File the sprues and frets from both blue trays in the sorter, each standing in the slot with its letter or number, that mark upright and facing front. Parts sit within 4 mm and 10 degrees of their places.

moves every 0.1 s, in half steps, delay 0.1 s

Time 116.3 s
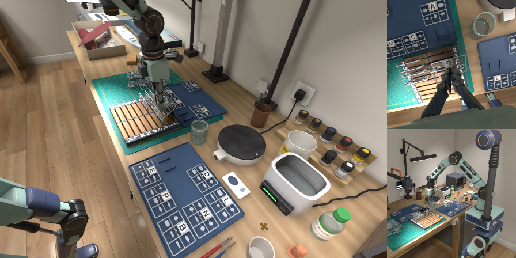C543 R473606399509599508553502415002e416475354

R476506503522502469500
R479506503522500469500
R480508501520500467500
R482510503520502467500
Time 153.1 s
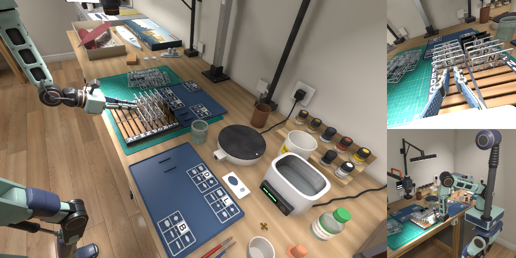C543 R439624418574549546553500415014e375502385

R502450494490498521500
R511436491488496529500
R524438481485498532500
R537454466482500532500
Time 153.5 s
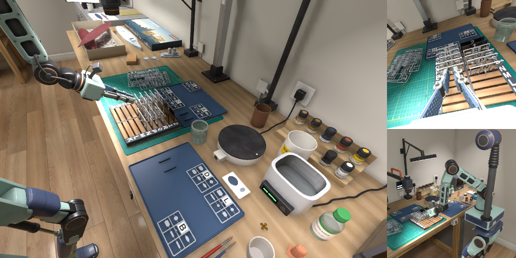C543 R441612415562566542554503416014e384480370

R551472454481500531500
R565482440480500533500
R571492434478500531500
R576496431478500531500
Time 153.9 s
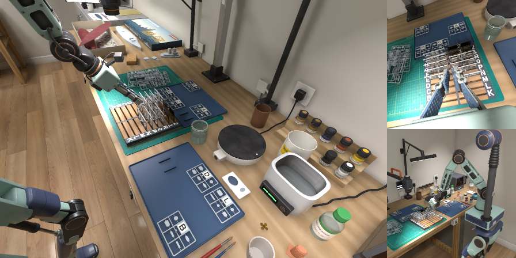C543 R454607404544584531553503415014e396468355

R576498428477500533500
R578500425478502534500
R574502427480500533500
R576504428478500531500
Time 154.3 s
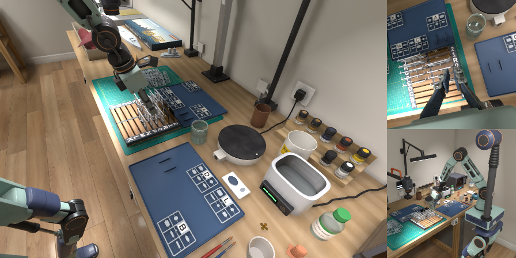C543 R469607390524595518552503415014e406468350

R577508427478500531500
R577512427478500531500
R577514424480500533500e583566511
R576518425481498531500
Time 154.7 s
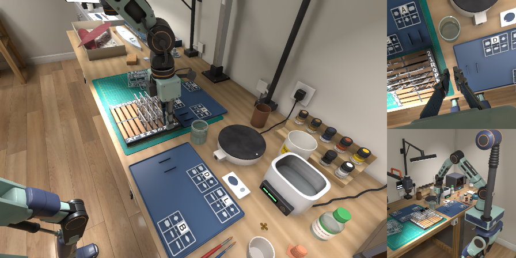C543 R488609371497600500552502415014e427480351

R577520427481498528500
R580522426480500525500
R577522429482498524500
R577522427483498522500
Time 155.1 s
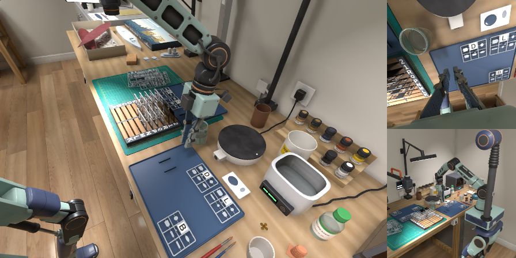C543 R503613357478597487552501415014e442496350

R569520436486498519500
R553516451487498518500
R536516468489498512500
R519520485495498506500
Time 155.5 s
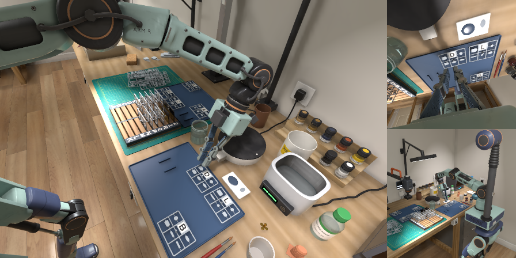C543 R517617343463590476554500416014e461529339

R507520495
R503512500500500500500
hold
R502500501
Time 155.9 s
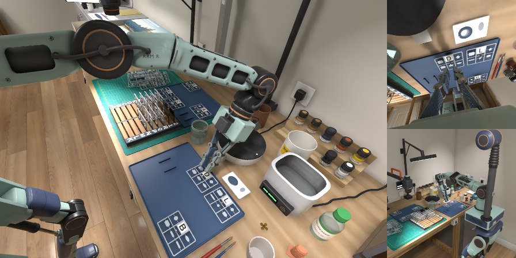C543 R518620342462589475554500416014e463534338

hold
hold
R494510498
R488522492
R487532491
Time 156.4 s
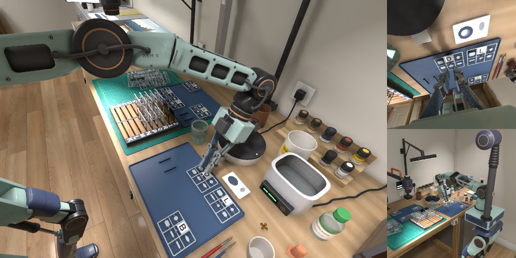C543 R517623342462589475554500416014e462533338

R488534492
R491532495
R497524497
R500512500
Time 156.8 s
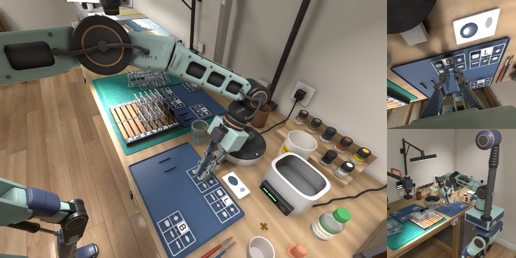C543 R515629340462589475554500416014e462534339

hold
hold
R500500500500500500486
hold
hold
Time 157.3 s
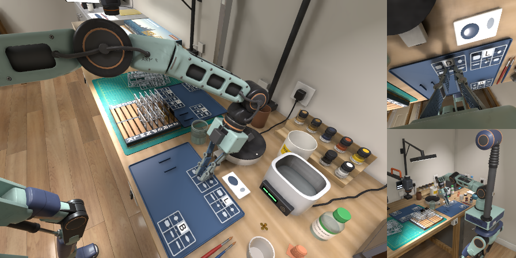C543 R515629340462589475554500416012e462534339

hold
hold
hold
hold
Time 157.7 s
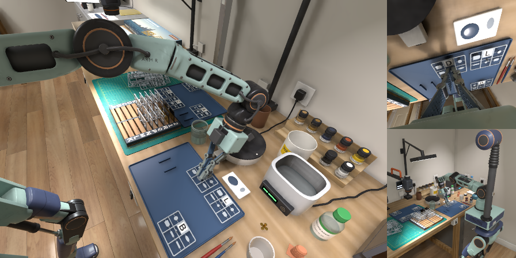C543 R515629340462589475554500416002e462534339

hold
R500484500
R499466502
R492452509503500497500
R480450520505500491500
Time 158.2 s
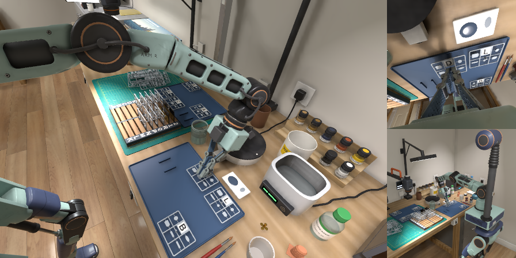C543 R515625341462589476554500416002e461527340

R463454537509500484500e448382542
R449464549514500478500e431374543
R439464558518500473500
R429462563519500472500
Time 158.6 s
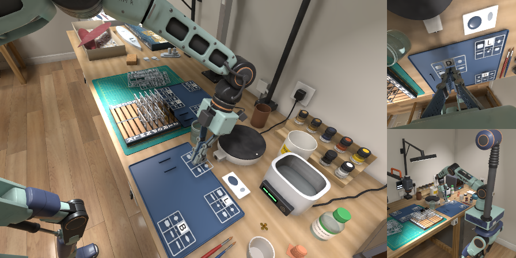C543 R506616350475596484554500416002e446500348

R422460568519500469500
R421462569519502469500
R422464568521502470500
R425466567521500470500
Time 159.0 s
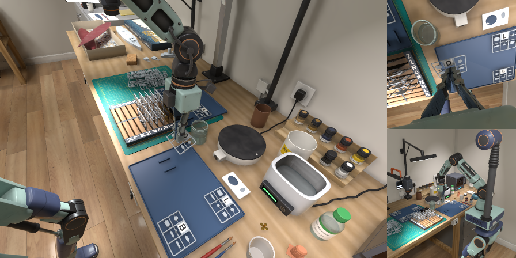C543 R490607365500600499553499415002e424476348

R425470567521500470500
R423476571521500470500
R422484575522500469500
R423490576520500467500
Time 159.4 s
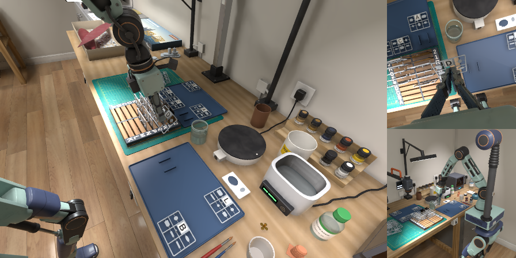C543 R475601378521597513553500415002e410466345

R423496576520500467500
R424500575522500469500
R422504575522500469500e429514545
R422504575522500469500e424526553
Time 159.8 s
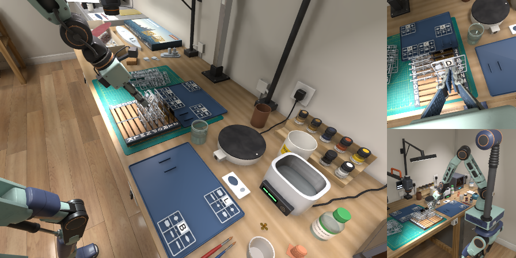C543 R456600397546584529553500415002e389465351

R426504573519500469500e419538559
R427506572519500469500e416548560
R442520558519500472500e428564564
R457538540519500472500e440582575
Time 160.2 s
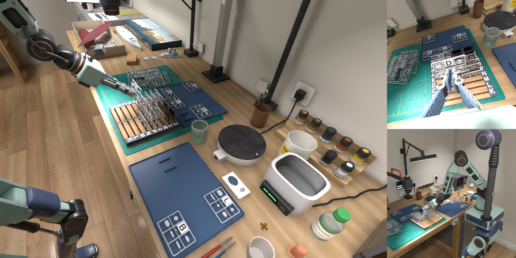C543 R440602412564566540553500415002e371475365

R477560523517500475500
R491582511515500476500
R499578504510498482500
R502556501505498491500
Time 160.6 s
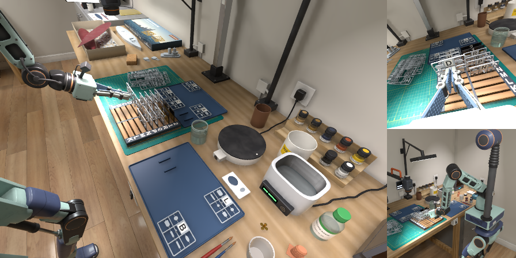C543 R436616416575548546552500415002e363500382

R503526500
R503508500
hold
R500500500
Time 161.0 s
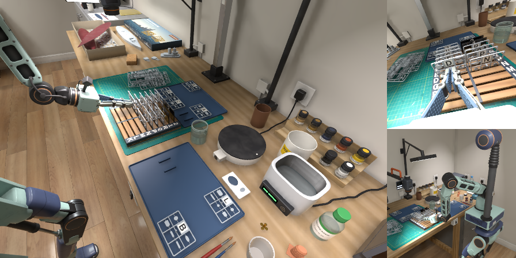C543 R437622416576545547553500415002e363504384

hold
R499500502496500499500
R497500503488502495500
R497504503488502495500
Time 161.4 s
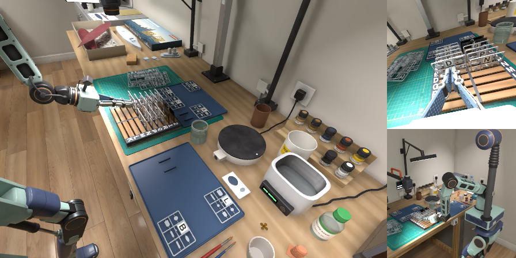C543 R436622417577546544552495415002e362504383

R499508502
R500510500
R497510503
R499510502504500501500
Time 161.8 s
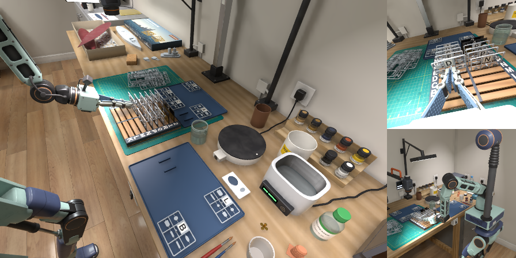C543 R436623417577546543552493415002e361505384

R500512500507500504500
R503514497508500507500
R503516497506500505500
R503512497
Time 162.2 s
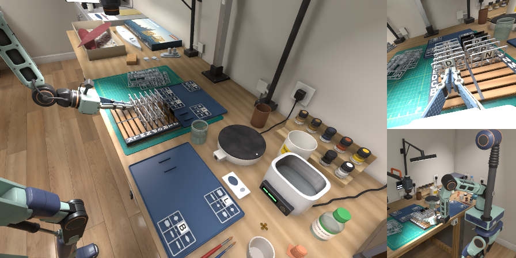C543 R436626417576547545552499414003e363507385

hold
hold
R500502500502500501510
R500502500502500501508
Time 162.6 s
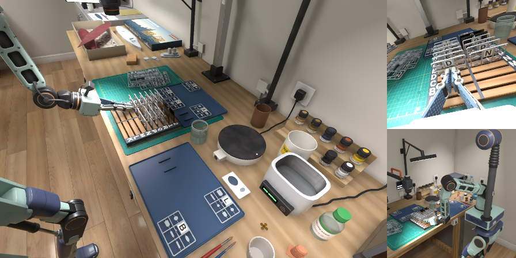C543 R436627417576546546552500414003e363509386

R500502500499500502500
hold
R498496499
R491488492
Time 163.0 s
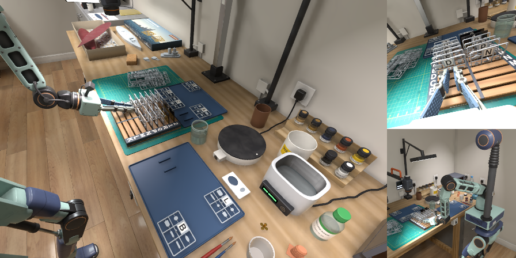C543 R436627416576547546552500414014e363508386

R485482487497500503500
R489482485495500509500
R501482487491500516500
R513478485486500525500
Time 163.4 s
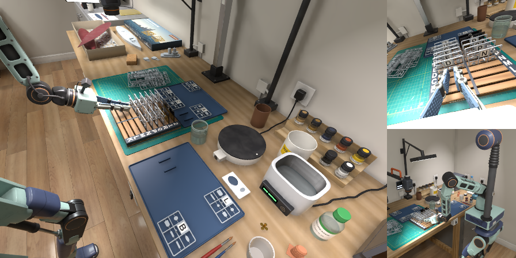C543 R434623414572553544552500415014e365499382

R521474479481500531500
R525472474481500534500
R525468474483500535500
R524468473482500532500
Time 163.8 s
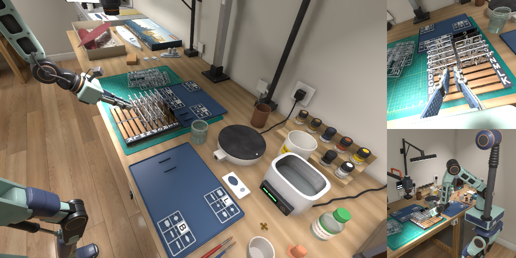C543 R438618409559572537552502414014e377484374

R525470474482500532500
R528472477483498535500
R532474475483498535500
R534476476483498535500
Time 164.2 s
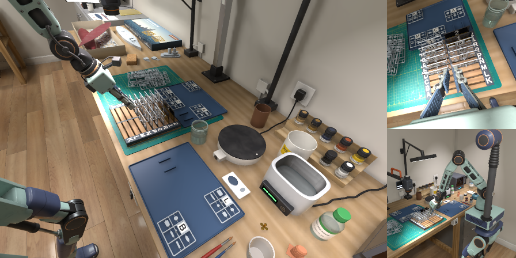C543 R445610403535590525552504415014e391469357

R534480479481498534500
R539484483481498534500
R542488486480500533500
R546492487478500531500
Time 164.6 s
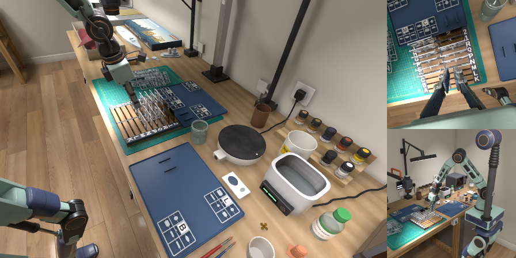C543 R452606400513598514552505415014e398469355

R547494488478498531500
R550496491478498531500
R550496491477500530500
R550498491477500530500
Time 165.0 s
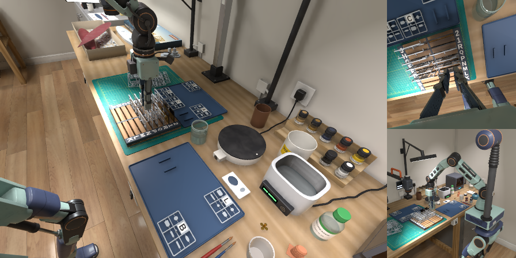C543 R463605397490599497551503414014e410478361

R549498492479498530500
R546500493479498530500
R536500495482500527500
R524500497487500518500
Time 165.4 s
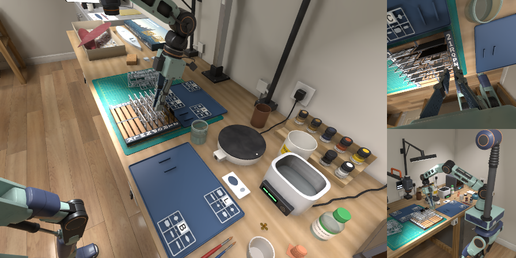C543 R475604395466592480552500414014e431503367

R513500498492498512500
hold
hold
R499498502
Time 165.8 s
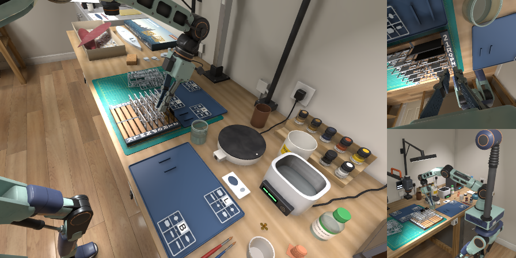C543 R477604395461589476552500415014e435509367

hold
hold
hold
B505503500
B517509500
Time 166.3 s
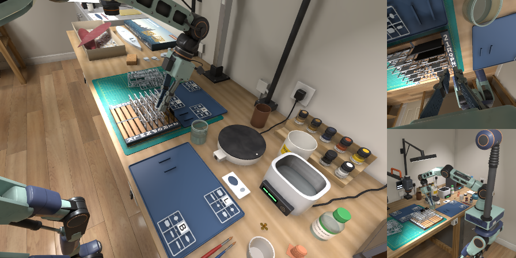C543 R477604395461589476552500415014e436509368

B531515500
B542520500
B547523500
B548524500
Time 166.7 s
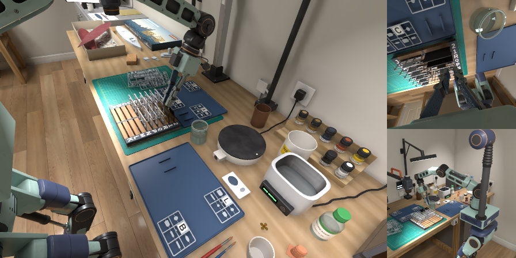C543 R485604408461589477552500415014e445509383

B543521500
B532516500
B518509500
hold
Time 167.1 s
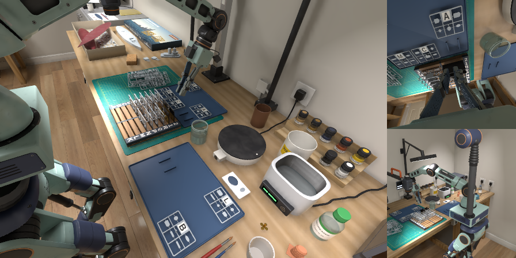C543 R495605424461589476552500415014e453509395

hold
hold
hold
hold
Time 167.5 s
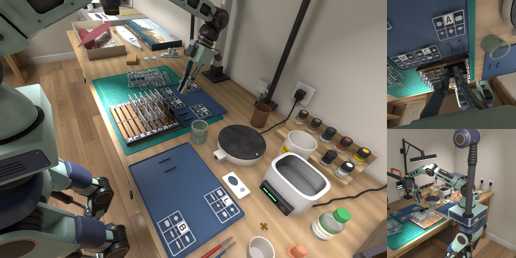C543 R495604425461589476552500415014e454509397

hold
R495510509
R489524519
R477544536
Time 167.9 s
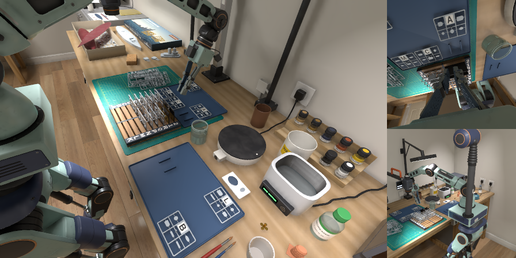C543 R494607427461589476552500415014e454511398

R471558549
R467566556
R467566556
R473556543
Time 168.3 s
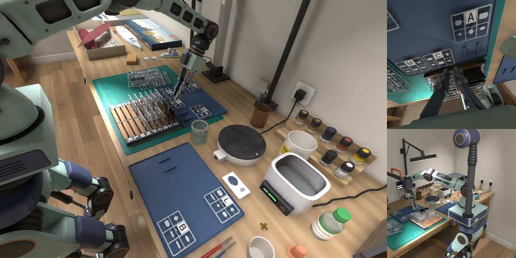C543 R487620438461589476552500415014e453523403

R483544528
R493532515
R498524506
R500512500
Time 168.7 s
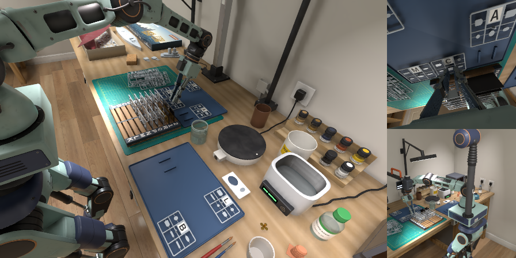C543 R485628442461589476552500415014e453531404

hold
hold
R500500500500500500486
hold
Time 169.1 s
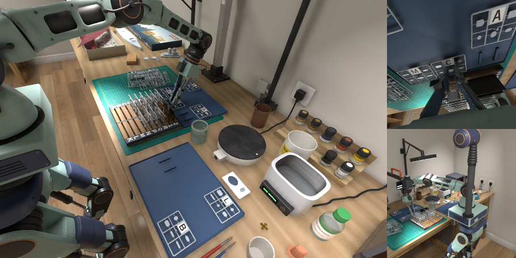C543 R485628442461589476552500415012e453531404

hold
hold
hold
hold
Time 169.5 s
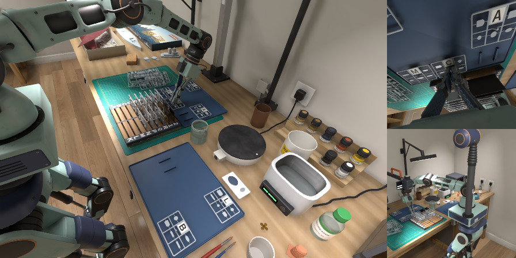C543 R485628442461589476552500415003e453531404

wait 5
R498500499
hold
hold
hold
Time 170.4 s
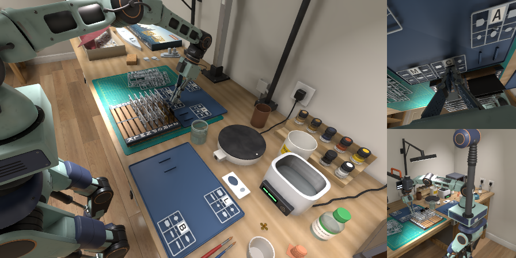C543 R485628442461589476552500415003e453530404

R500488500
R500472500
R500448500
R500430500
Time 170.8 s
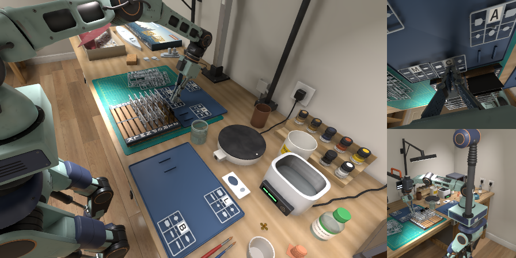C543 R485624442461589476552500415003e452525404

R501420498
R501422498499500502500
R500440500
R500464500
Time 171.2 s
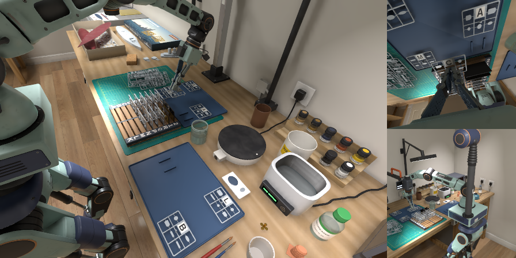C543 R485608442461589477552500415003e451516402

R500486500
hold
hold
R500500500
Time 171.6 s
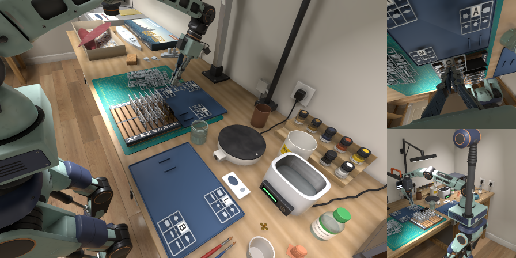C543 R485605442461589476552500415003e451515402

B499499500
B493495500
B483487500
B473479500
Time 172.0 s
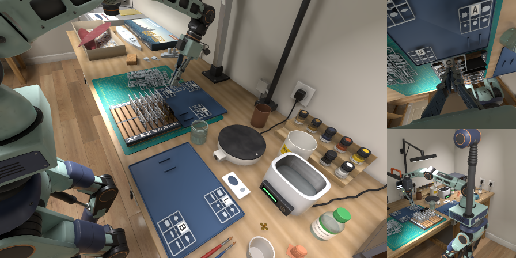C543 R484605438460589476552500415003e449516398

B467474500
B466474500
B471478500
B480485500
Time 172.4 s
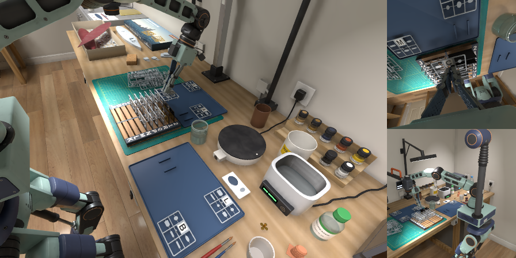C543 R477604421461589476552500415003e443515382

B492494500
hold
hold
hold
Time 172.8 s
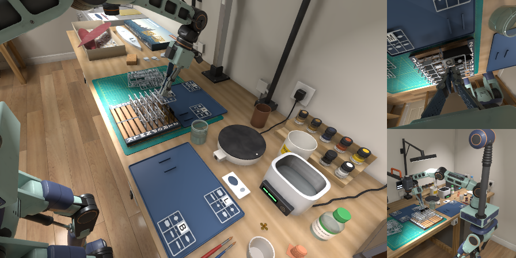C543 R476605419461589476552500415003e442515379

hold
hold
hold
hold
Re489506509
